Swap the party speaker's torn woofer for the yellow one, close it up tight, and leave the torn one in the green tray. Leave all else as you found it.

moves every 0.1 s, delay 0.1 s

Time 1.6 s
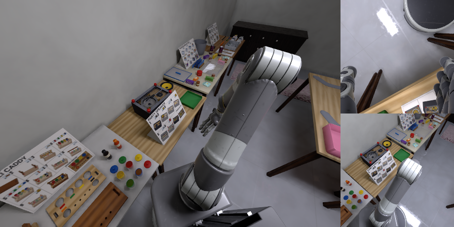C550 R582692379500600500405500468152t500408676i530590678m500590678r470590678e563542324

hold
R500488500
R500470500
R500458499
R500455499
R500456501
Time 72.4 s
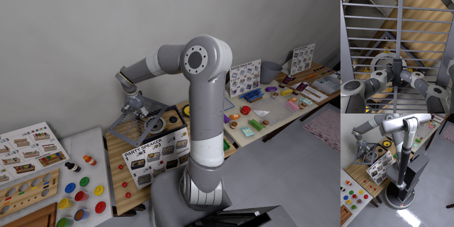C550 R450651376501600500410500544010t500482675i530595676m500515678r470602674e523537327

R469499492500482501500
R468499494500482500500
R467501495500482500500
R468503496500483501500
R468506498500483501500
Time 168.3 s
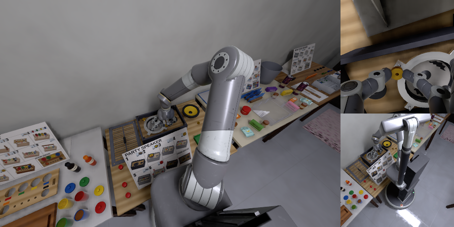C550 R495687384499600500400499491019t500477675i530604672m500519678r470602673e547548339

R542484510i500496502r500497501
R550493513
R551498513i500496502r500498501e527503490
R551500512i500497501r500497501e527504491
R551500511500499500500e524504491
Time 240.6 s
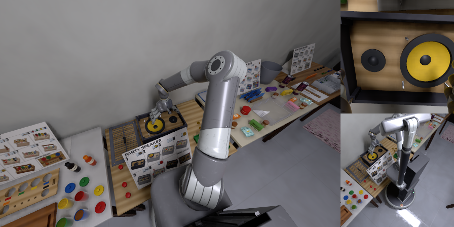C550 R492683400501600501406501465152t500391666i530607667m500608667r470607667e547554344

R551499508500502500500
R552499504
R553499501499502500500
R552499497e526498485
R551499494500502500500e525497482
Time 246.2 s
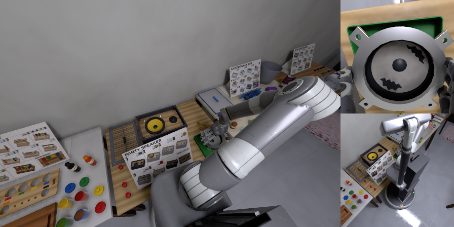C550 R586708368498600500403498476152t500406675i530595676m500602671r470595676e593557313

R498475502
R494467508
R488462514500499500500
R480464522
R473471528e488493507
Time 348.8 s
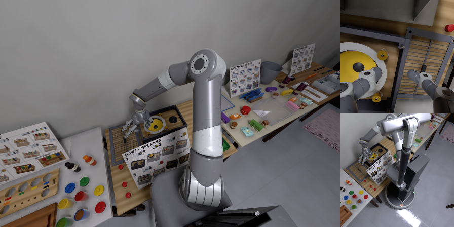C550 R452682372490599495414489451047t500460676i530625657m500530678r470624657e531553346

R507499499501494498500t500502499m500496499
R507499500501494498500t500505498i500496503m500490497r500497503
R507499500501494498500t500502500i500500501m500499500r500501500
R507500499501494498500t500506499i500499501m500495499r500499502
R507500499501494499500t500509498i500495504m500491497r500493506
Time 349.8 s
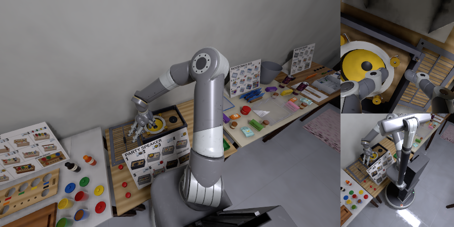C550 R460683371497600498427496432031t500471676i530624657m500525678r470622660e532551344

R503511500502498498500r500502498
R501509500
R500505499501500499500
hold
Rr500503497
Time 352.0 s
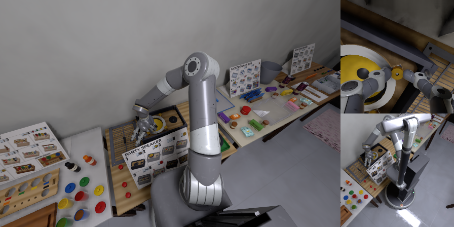C550 R461695371500600500429500430020t500477676i530624657m500520678r470620661e527556349

R500500500t500530484i500493506m500454472r500494505
Rt500530485i500492506m500454472r500494505
Ri500492506r500493505
Ri500492506
R500499500500503500500i500492505r500496503
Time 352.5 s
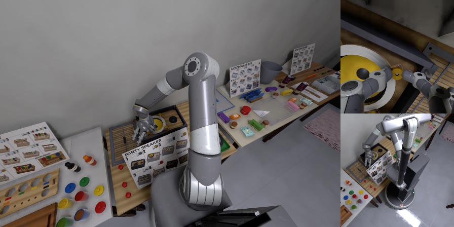C550 R461695371500600500429500430017t500479675i530614666m500519677r470612667e527556349

R499499499500509500500i500492505r500495503
R499500499500514500500i500493504r500497502
R499500499500515500500i500493504
R499499500500515500500r500498501
R499500500500515500500
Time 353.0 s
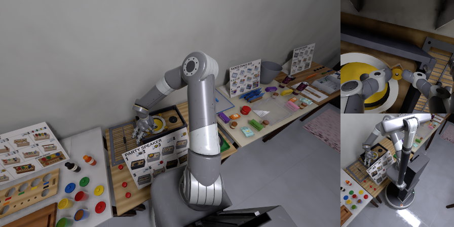C550 R461695371500600500416500446017t500478675i530602673m500518677r470607671e526556348

R499500500500515500500i500497501
R499500500500516500500r500498501
R499500500500516500500i500497501r500497501
R499500500500516499500i500497501e497499499
R499500500500512499500i500497501r500497501
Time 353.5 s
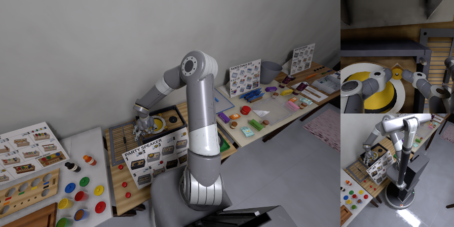C550 R461695371499600500404499471017t500479675i530597675m500518678r470602673e525554347

R499500500500506499500r500495502
hold
Rr500495502
hold
R499500500500505500500
R499500500500511500500
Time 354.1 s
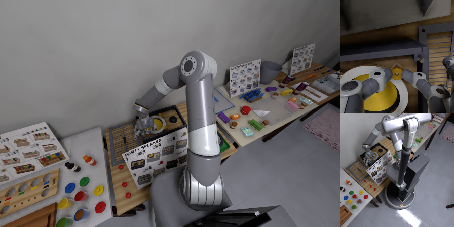C550 R461695371500600500402500479017t500479675i530594676m500518677r470595676e524554347

R499500500501515500500
R499500500501517500500
R499499500500515500500
R499499500500512500500
R499500500500508500500
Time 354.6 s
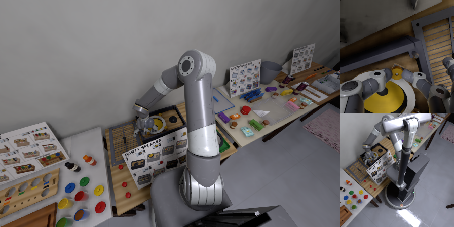C550 R461695371500600500400500503017t500479675i530594676m500518677r470595676e522553346

hold
hold
R499499500500501500500t500523490m500464481
Rt500508497m500487495
Rt500499500m500501500
R499500500t500498500m500502500
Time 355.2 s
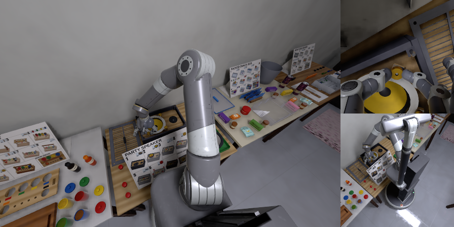C550 R461695371500600500401500510019t500477675i530594676m500519678r470595676e522553345

Rt500498500m500503500
Rt500497500m500503500
hold
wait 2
Rt500501500
R500500500500499500500m500502500
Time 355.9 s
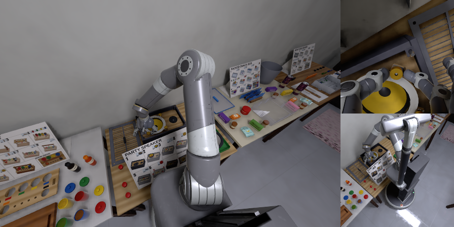C550 R460695371500600500401500511026t500473675i530594676m500522678r470595676e522553345

R501500500500493500500
R501500500500487500500
R501500499500484500500m500502500
R500500499500483500500
R500501499500483499500
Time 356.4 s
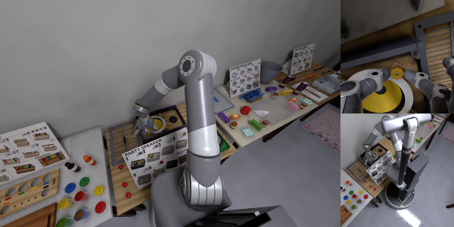C550 R461695371500600500400500491026t500474675i530594676m500523677r470595676e523553346

R500501500500483499500
R499501500500483500500m500503501e505505505
R500501499500484500500
R500502499500484499500
R500502499500483499500
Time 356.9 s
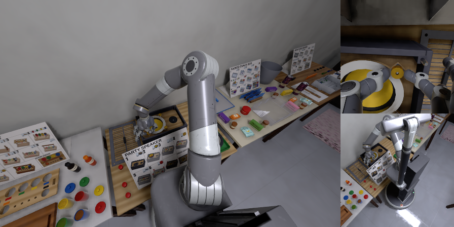C550 R461695371499600500408499460026t500474675i530594676m500523677r470595676e526555348

R500502499500483499500
R500502499500484499500m500503501
R500501499500484499500
R500501499500484500500
R500501500500490500500m500503501
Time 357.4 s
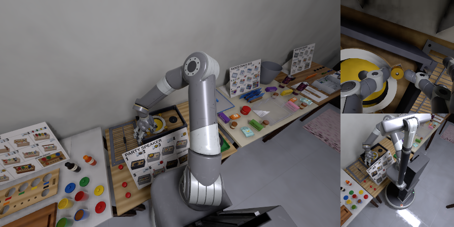C550 R461695371500600500425500434027t500474675i530594676m500524678r470595676e527556349

hold
hold
hold
Rt500504500i500530481m500496500r500530481
Rm500495500
Ri500523484m500495500
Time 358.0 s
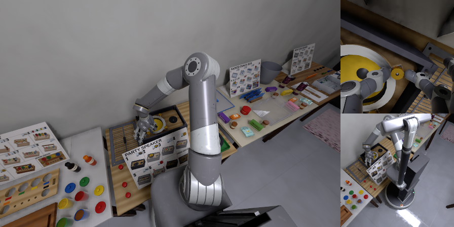C550 R461695371500600499429499429026t500475675i530602673m500524678r470602673e528557349

Rt500499501m500495500
Rt500505498i500501499m500490496r500501499
Rt500518493i500495504m500473487r500496503
R500500500t500529487i500493506m500458476r500493506
Rt500531485i500492506m500455473r500492506
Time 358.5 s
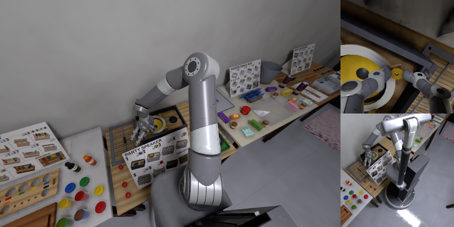C550 R461695371500600500429500430019t500477675i530623659m500519678r470623659e528557349

Ri500492506r500492506
Ri500492506m500455473r500492506
Ri500492505r500492505
Ri500492505r500492505
R500500499501503500500i500492505r500492505
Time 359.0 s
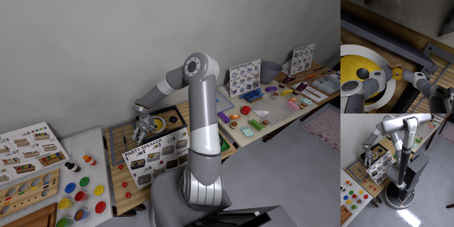C550 R461695371500600500429500430017t500479675i530610668m500519677r470610668e527557349

R499500499501510500500i500492505r500492505
R499499499500514500500i500492504r500492504
R499500499500515500500e499499499
R499500499500516500500
R499500499500516500500t500530485i500497501r500496501
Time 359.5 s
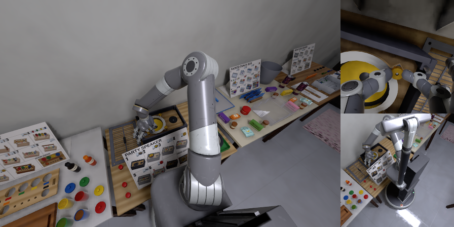C550 R461695371500600501418501443017t500479675i530598675m500519677r470598675e526556348

R499500499500514500500
R499501499500510500500
R499502499500507500500
R499502500500506500500
R501505500499506500500t500523489m500463478r500501500
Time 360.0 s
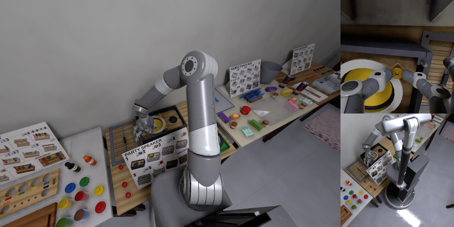C550 R460694371500600501408501461007t500483673i530595676m500513675r470594676e524554347

R502506501499506500500
R502506500500509500500t500522489m500463477
R502507500500513500500
R502507500499512500500
R503507500499507500500
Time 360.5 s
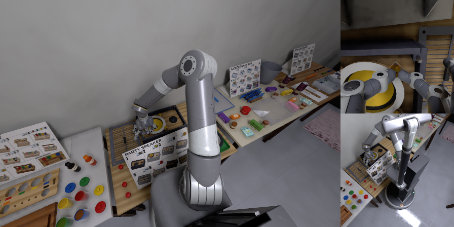C550 R460693372500600502403501474003t500485672i530595676m500512675r470595676e523553346

hold
hold
R503507499499508500500
R503507500499515500500
R503507499499518500500
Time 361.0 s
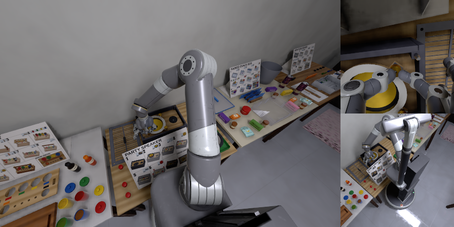C550 R460693372500600501401500483004t500485672i530595676m500512675r470595676e523553346

R502507499500517500500
R502507499500514500500e498503502
R503507498499510500500e500504504
hold
R502508498499502500500
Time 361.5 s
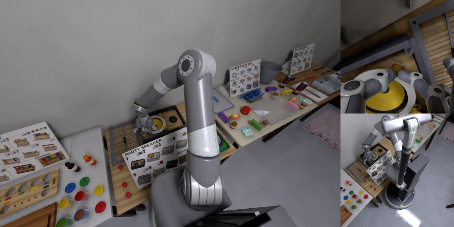C550 R460693372500600501400500509003t500485672i530595676m500511675r470595676e522552345

hold
hold
R502507498t500520490i500502499m500467480r500502499
R502506498t500507497i500513493m500484492r500513493
R502505498t500492502i500521488m500506501r500521488
R503501499t500487503i500523486m500515503r500523486
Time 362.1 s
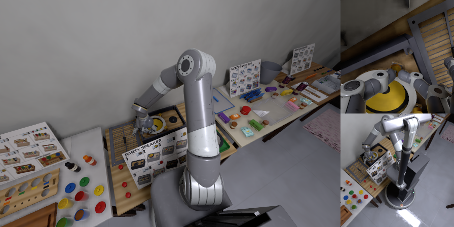C550 R460693372500600501401500510003t500485672i530599674m500511675r470599674e522552345

R504489502499497500500t500484504i500518487m500517504r500518487
R505478508500492500500t500485504
R509482519500482500500t500495502m500504501
R513493529500474500500
R514500534499471500500t500502500m500499500
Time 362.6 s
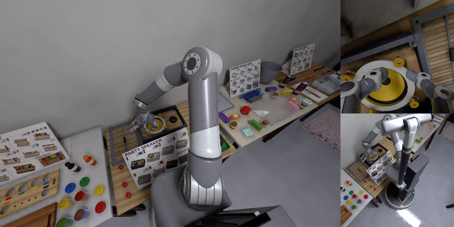C550 R462687376500600501400500496034t500470676i530624657m500527678r470624657e527550344

R515501534500470499500
R514501533500470499500
R514501533500470500500e516518513
R514502533500470500500e516518512
R515501533501470500500e512516511
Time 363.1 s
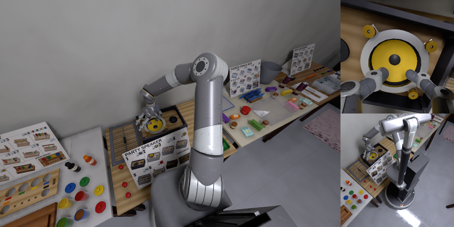C550 R470687394500600500418500442032t500471676i530625657m500527678r470625657e536558350

R514500533501470500500e510515510
R514501532501471499500e509516510
R514502531500472499500
R512501528500475500500
R507500516501485500500
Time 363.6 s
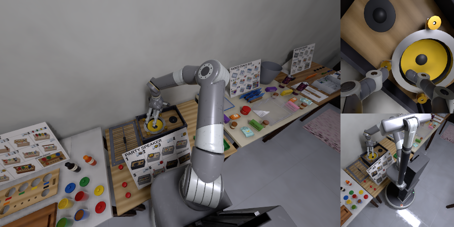C550 R478687412500600500462500407032t500471676i530625657m500527678r470625657e542568356

R502500505
hold
hold
R500509500500500500500
R500516499
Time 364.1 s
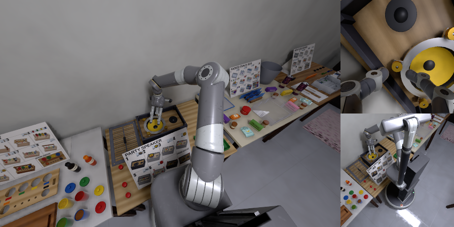C550 R480688416500600501475501403032t500471676i530625657m500526678r470625657e543569357

R500518499
R500514500
R500507500
hold
hold
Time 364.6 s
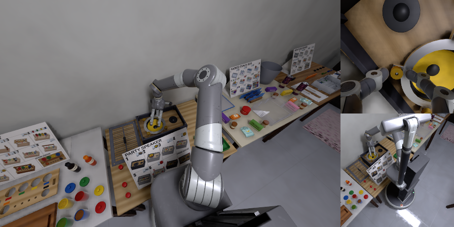C550 R480695416500600501475501403032t500471676i530625657m500526678r470625657e542573359

Rt500505500m500495500
Rt500506500
Rt500506500m500494500
Rt500506500m500494500
Rt500501500m500494500
Rt500513495i500497502m500482493r500497503
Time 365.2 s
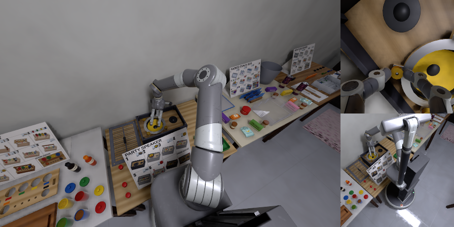C550 R480695416500600501475501403021t500476677i530625657m500521679r470625657e542573359

Rt500525489i500494505m500466482r500493506
R500501500t500534482i500493506m500454471r500493506
Rt500533483i500492506r500492506
Ri500492506m500454472r500492506
Rt500532484i500492506r500492506
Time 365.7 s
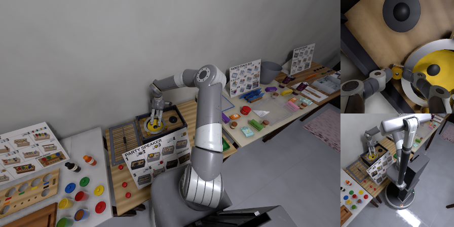C550 R480695416500600501475501403017t500479675i530616664m500519678r470616664e542573359

Ri500492505r500492505
R500501499500500500500i500492505r500492505
R501505500500505500500t500523489i500492505m500461477r500493504
R501506501499512500500t500523488i500492505m500462476r500493504
R501506501499514500500
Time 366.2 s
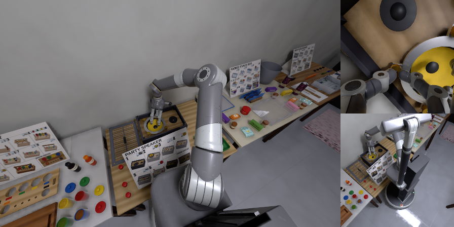C550 R480694416500600501469501405003t500486673i530604672m500512675r470604672e542572359

R501506500499515500500t500524488r500495502
R502506500500515500500
R502506500500515500500m500462476r500496501
R502506500499516499500r500496502e500504502
R502506500499516500500e500504502
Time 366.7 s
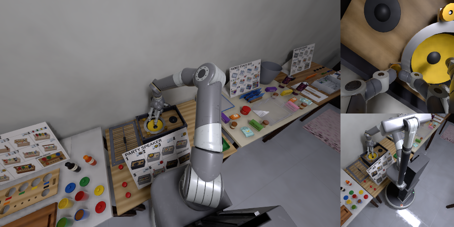C550 R479693416500600502445501417002t500486673i530599675m500512675r470597675e540571358

R503506500499516500500e499502501
R502506500499515500500
R502506500499510500500
hold
hold
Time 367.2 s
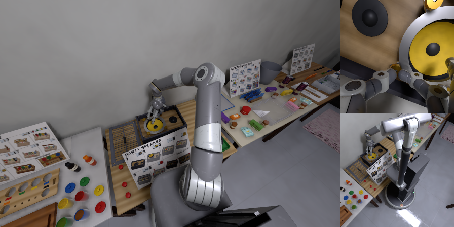C550 R479693416500600501429501430003t500486673i530599675m500512675r470594677e540571358

R502506499499508500500
R502506499499515500500
R502506499499518500500
R502506499499518500500
R502506499499515500500
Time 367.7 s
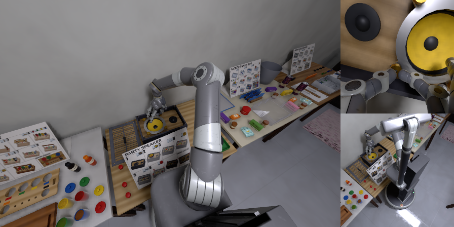C550 R479693416500600501417501445003t500486673i530599675m500512675r470594677e539570358

R502506499499511500500
R503506498499507500500
hold
hold
R500500500500500500500
hold
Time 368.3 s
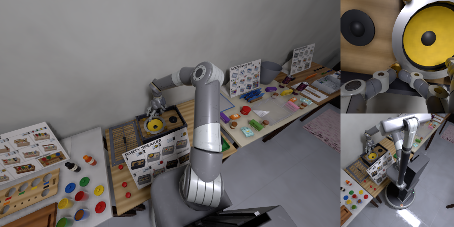C550 R479693416500600502411501455003t500486673i530599675m500512675r470594677e538569358

hold
hold
hold
Rt500518491i500504497m500470482r500506497
Rt500503498i500513492m500491495r500517491
Rt500489502i500520487m500510502r500521488
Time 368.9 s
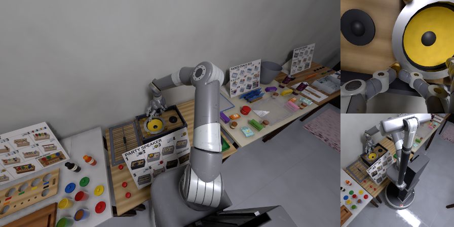C550 R479693416500600502411501454003t500486673i530601674m500512676r470598675e538569357

Rt500485503i500518488m500515503r500519488
Rt500483503i500513490m500517503r500513490
Rt500486502i500507494m500509501r500508493
Rt500495501m500502500
Rt500501500i500502498r500505496
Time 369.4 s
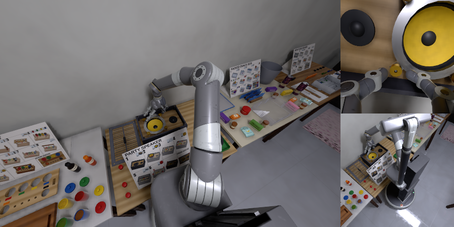C550 R479693416500600502411501455034t500469676i530623658m500527678r470619662e538569357

hold
Rr500505496
R501502500499496500500i500502498
R503505499499490500500
R503505499499486500500i500503497
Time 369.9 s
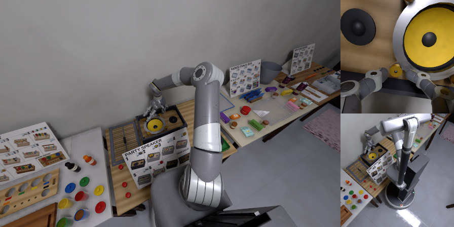C550 R480694416500600501413500451032t500471676i530623659m500526678r470624658e538570358

R501502499500484500500r500502498
R500500499500484500500
R500500499500484499500
R500500500500484499500
R499500500500484500500
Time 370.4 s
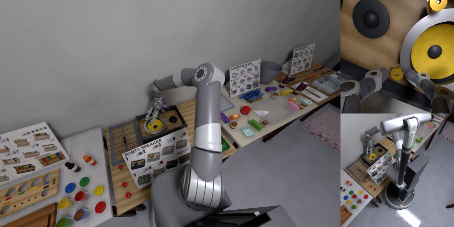C550 R480695416501600501432501427032t500471676i530622659m500526678r470623659e539571358

R500500500500484500500
R500500500500484500500
R500500500500484500500
R500500500500484500500e505504502
R501500500500485500500
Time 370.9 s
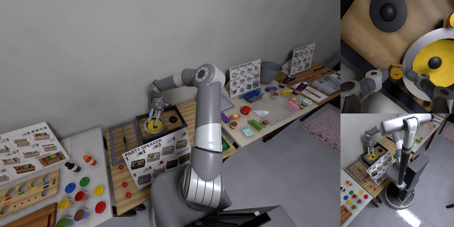C550 R480695416500600501458501409032t500471676i530622659m500526678r470623659e540572359

R501500500500485500500
R500500500500490500500
R499500500500496500500
hold
hold
